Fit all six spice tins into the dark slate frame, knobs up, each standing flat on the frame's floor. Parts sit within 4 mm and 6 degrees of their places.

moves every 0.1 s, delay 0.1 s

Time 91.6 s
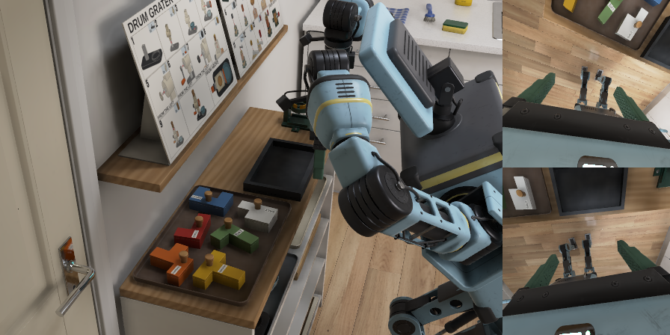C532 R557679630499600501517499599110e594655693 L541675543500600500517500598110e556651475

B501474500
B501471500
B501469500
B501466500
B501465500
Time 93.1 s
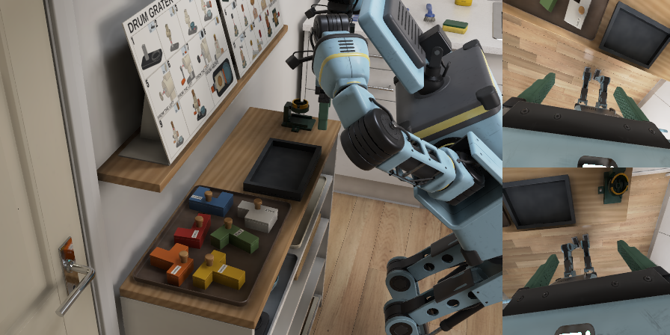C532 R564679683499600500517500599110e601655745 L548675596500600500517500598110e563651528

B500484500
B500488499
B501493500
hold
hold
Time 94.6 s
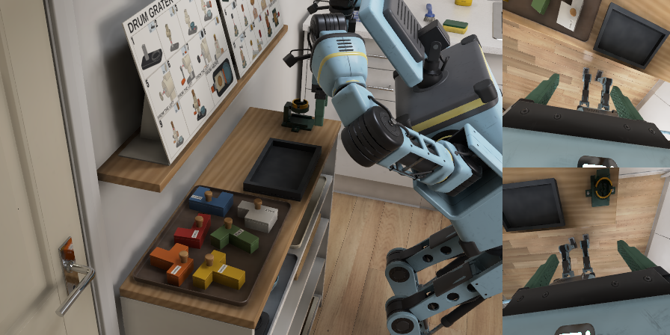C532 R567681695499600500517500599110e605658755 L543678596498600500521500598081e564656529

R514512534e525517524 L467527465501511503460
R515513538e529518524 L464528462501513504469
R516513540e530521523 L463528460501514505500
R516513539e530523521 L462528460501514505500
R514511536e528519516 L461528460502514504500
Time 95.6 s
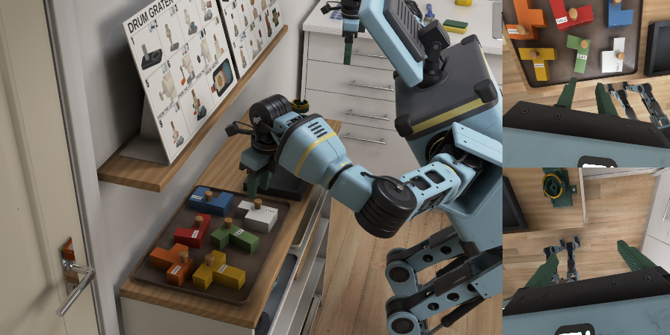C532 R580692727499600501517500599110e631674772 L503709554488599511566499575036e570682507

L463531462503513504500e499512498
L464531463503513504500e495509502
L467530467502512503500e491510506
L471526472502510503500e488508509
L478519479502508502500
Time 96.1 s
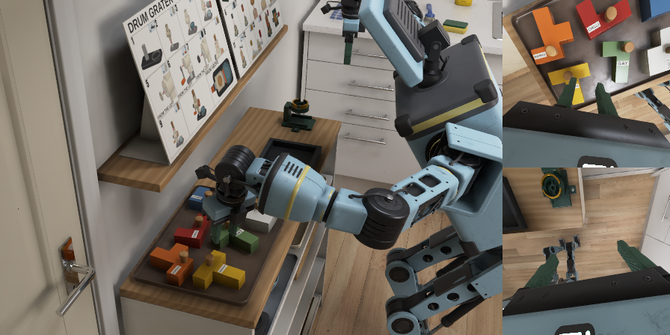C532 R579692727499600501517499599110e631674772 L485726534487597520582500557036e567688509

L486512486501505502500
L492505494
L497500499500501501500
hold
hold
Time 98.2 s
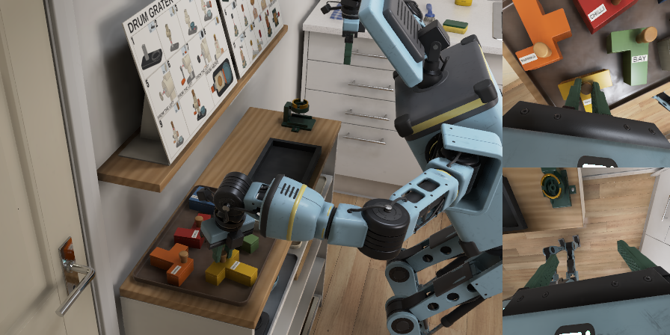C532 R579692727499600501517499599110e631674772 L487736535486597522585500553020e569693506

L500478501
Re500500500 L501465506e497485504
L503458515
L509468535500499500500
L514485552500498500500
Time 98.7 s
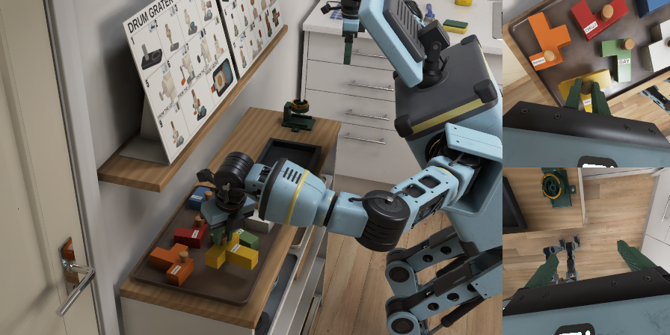C532 R579692727499600501517499599110e631674772 L488721540486596522585500553020e568687508

L516495559500498500500
L516499561500498500500e490493511
L516500562501498500500
L517499561501498500500
L517501561501497499500
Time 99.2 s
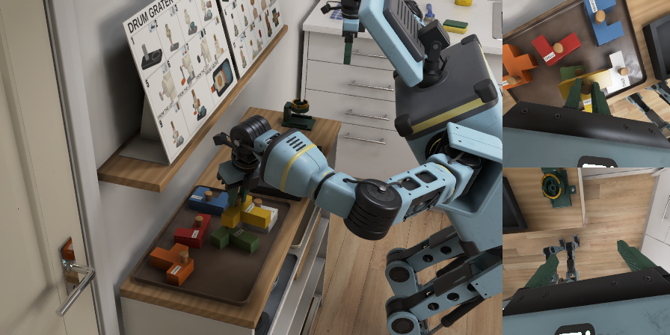C532 R579692727499600501517499599110e631673772 L496719573485597521582501557020e562684515

L516500560e481492526
L516500560500498500500e481490529
L517499561500497500500e481489533
L516500560e481490537
L516500560501498500500
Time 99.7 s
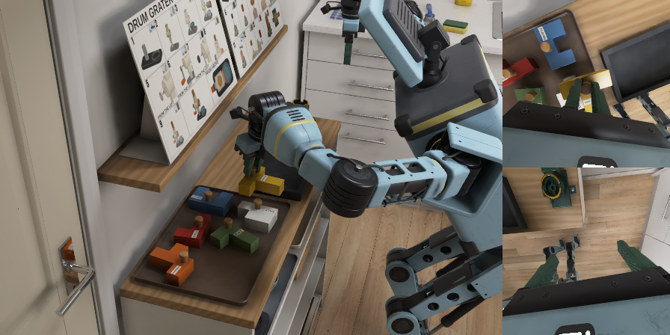C532 R579692727499600501517499599110e631674772 L505719607484597520579500561020e551679532

L516500560500497500500
L516500560500497500500e485492548
L516500560e489490549
L516500560501498500500
L515503557501497500500
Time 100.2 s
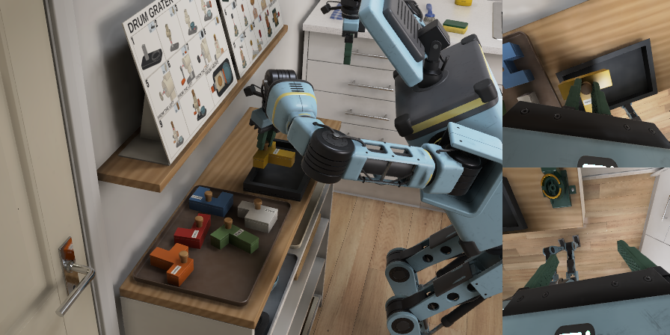C532 R579692727499600501517499599110e631673772 L514719640483597519576500565020e544675558

L514506553
L511508542500498500500e500500540
L508511531e502499529
L505513519e500505518
L503514509e499507507
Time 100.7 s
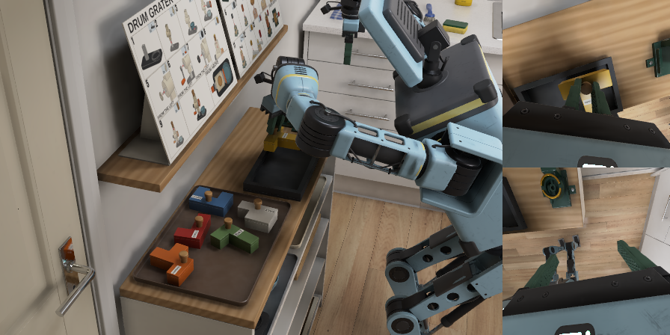C532 R579692727499600501517499599110e631674772 L520724664483597519574500568020e543676578

L501510503
hold
L500500500
hold
hold
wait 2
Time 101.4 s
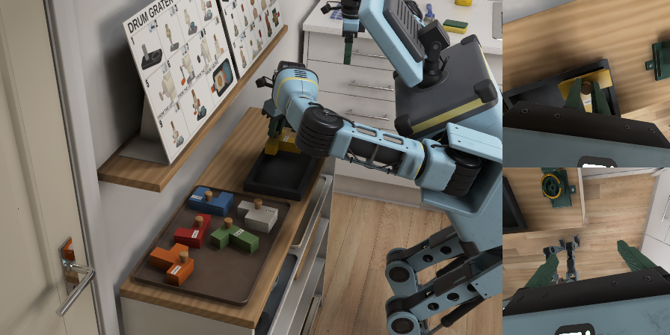C532 R579692727499600501517499599110e631674772 L520728665483597519574500568020e543678578

L501502499500499501500
L501505498500498501500
L501506499
L500507499
L500509500
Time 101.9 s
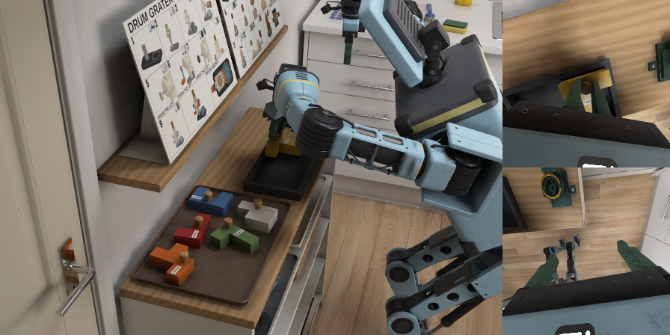C532 R579692727499600501517499599110e631674772 L521730665482597519573501569020e543679578

L500510500
L500509501
L499508502
L499505502
L500503501
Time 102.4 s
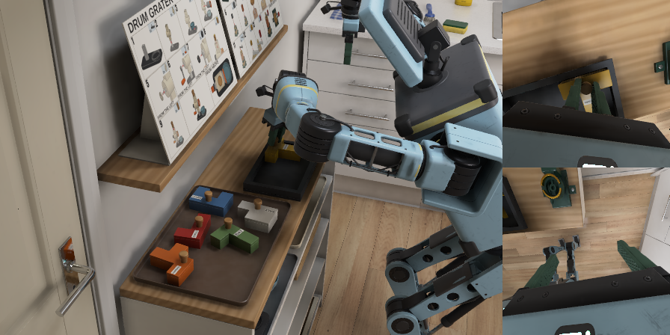C532 R579692727499600501517499599110e631674772 L520735665482597519573501569020e542681579

hold
hold
hold
L500500500499500500516
hold
L500500500500500500500
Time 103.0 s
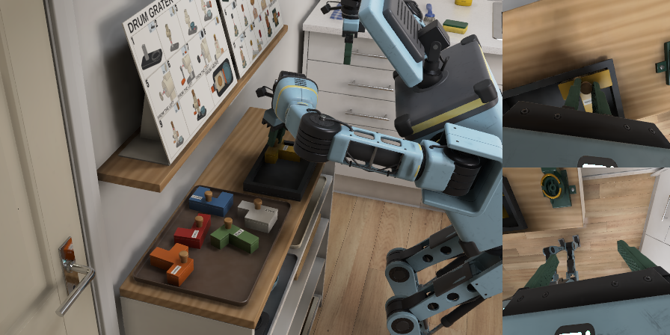C532 R579692727499600501517499599110e631674772 L520735665482597518573501569035e542682579

hold
L500495499
L502486497
L502480488
L500480473499500499500e501488474
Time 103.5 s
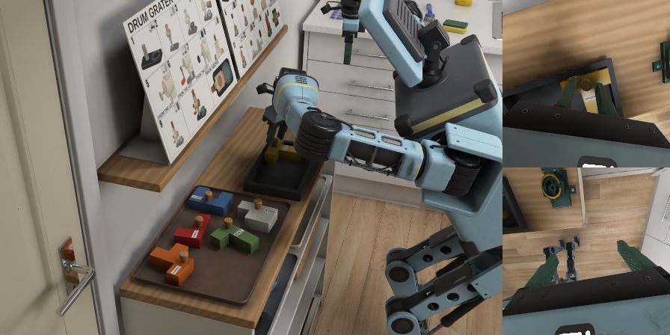C532 R579692727499600501517499599110e631674772 L521730663481597518573501569036e542679576

L496486457498500498500e501491462
L491494446497500497500e502496455
L489500441496500496500
L489500440495499495500
L489499440495499495500
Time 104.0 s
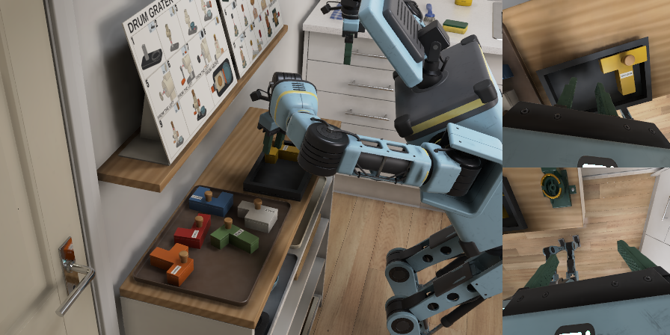C532 R579692727499600501517499599110e631674772 L516726634487598513572501569036e544678553

L490499440495500495500e511502458
L489501439495500495500e513500461
L489503440495500495500
L489505442495499495500
L491506448495499496500
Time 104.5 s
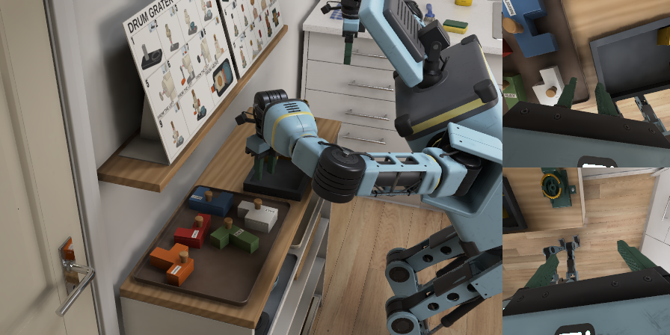C532 R579692727499600501517499599110e631674772 L511727601496600504572500569036e551680532

L493506458496500497500
L494504470497500498500e508501486
L496502482
L499501493499500499500
L500501499
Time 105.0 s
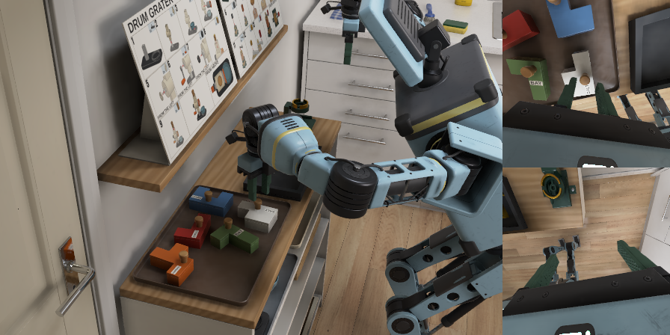C532 R579692727499600501517499599110e631673772 L508729587500600500572500570036e555682525

L500500501500500500500
L500500501
hold
hold
L499507500
L499515500
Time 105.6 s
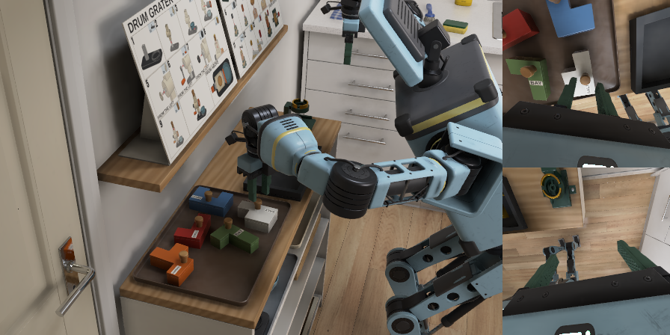C532 R579692727499600501517499599110e631673772 L508730587500600500572500570036e554682525

L500518499
L500516500
L500510500
L500503500
hold
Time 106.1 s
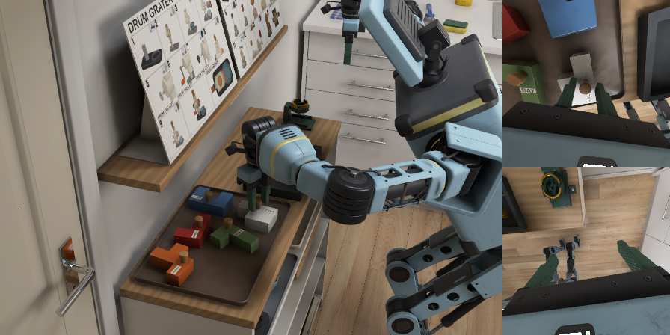C532 R579692727499600501517499599110e631673772 L508737587500600500572500570036e554685525

L500500500
L500500500500500500464
hold
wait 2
L500499500
L500491500
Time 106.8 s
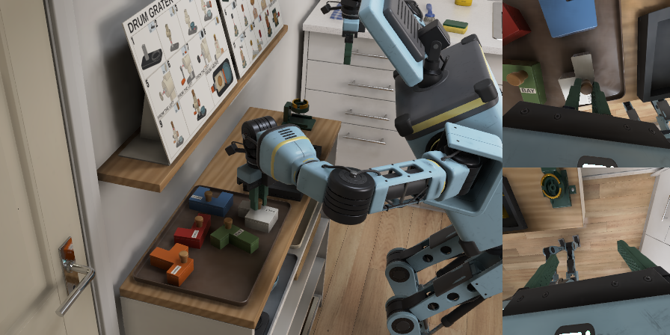C532 R579692727499600501517499599110e631673772 L508737587500600500572500570020e554685525

L500480500
L502467504e501483504
L505460511
L513467527500499500500
L521482544500498500500
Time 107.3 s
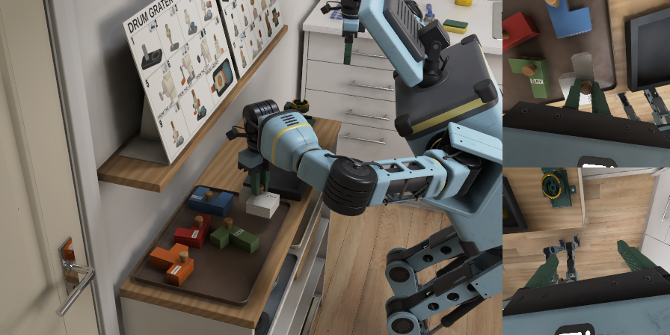C532 R579692727499600501517499599110e631673772 L510722590500600500572500570020e553678529

L524494552499497500500e487489532
L525500552500497500500e488489534
L524504549501497500500e489494533
L521507544501497500500e490498531
L516511534e492501526
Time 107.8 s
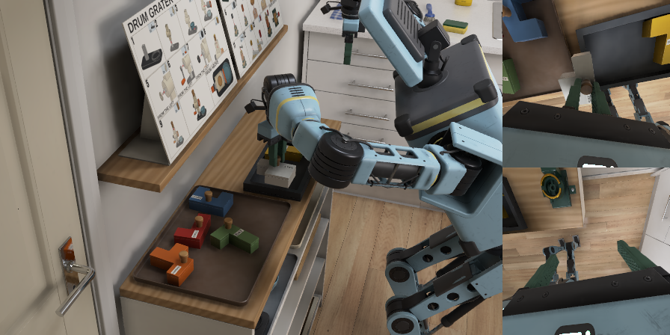C532 R579692727499600501517499599110e631673772 L523721618499600500568501573020e547674546

L512513524500499499500e494503519
L507515514e496505511
L503514507500499500500
L502510502
L501504500
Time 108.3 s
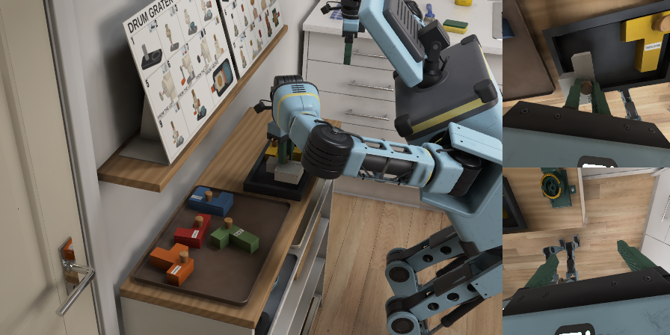C532 R579692727499600501517499599110e631674772 L527728628500600500566500575020e545676552

L500501500
hold
hold
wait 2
L498501500
L496503501500499500500
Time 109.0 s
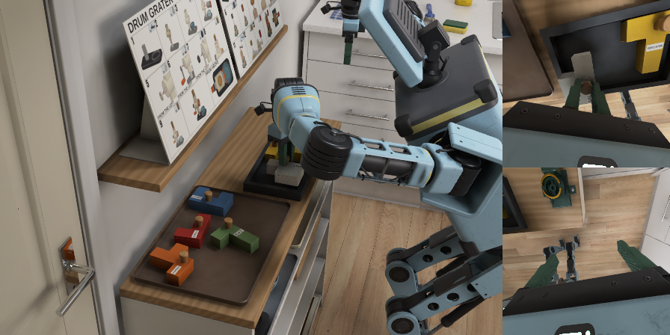C532 R579692727499600501517499599110e631674772 L527729628500600500566500575020e544676552

L497506501
L499508500
L500508500
L501509499
L501509499
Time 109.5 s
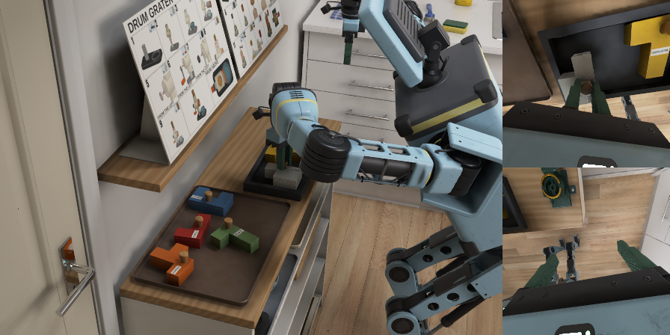C532 R579692727499600501517499599110e631674772 L526733628500600500566500576020e544679552

L501508498
L501505498
L501503499
hold
hold
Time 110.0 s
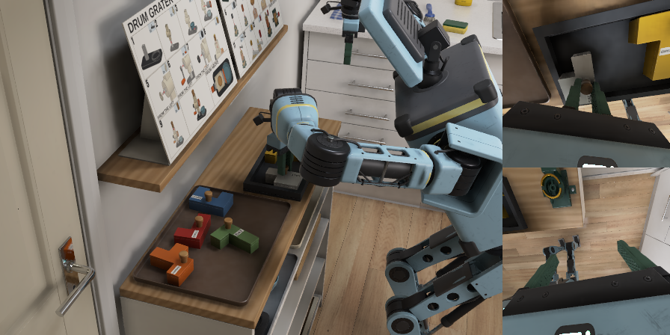C532 R579692727499600501517499599110e631674772 L527736627500600500565500576020e544680552

L500501500500500500516
hold
hold
hold
L500498500
L500489500
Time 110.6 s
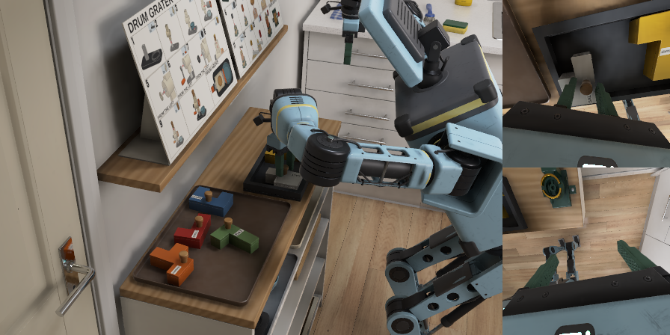C532 R579692727499600501517499599110e631674772 L527736627500600500565500576036e544680552

L498481498
L490479485501498501500e506488487
L481482469501496501500
L473490456502492503500
L468498449503489505500
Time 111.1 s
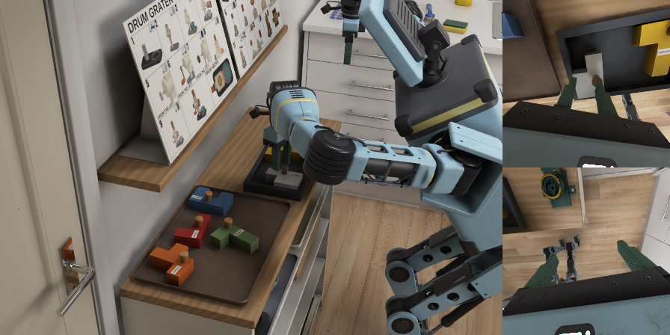C532 R580692727499600501517499599110e631674772 L521727618498600501562500578036e547677542

L465500447504487505500
L465499447504487505500e517505464
L465499447503487506500e517503469
L465498447502487507500e516505473
L465498447502487506500e514507477
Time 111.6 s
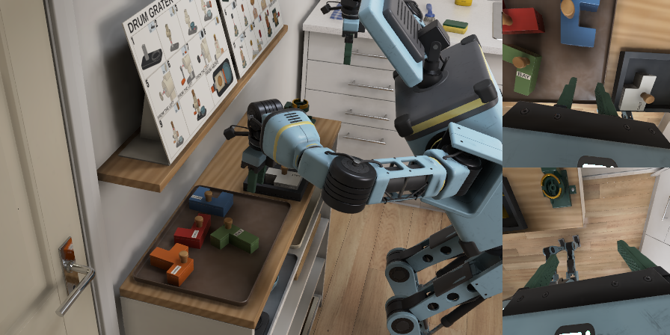C532 R579692727499600501517499599110e631674772 L502727589487599506541500591036e556681522

L465498446502486506500e513504481
L466500447501487507500
L465501446501487507500
L465501447501487507500
R500500500 L465504446500487506500
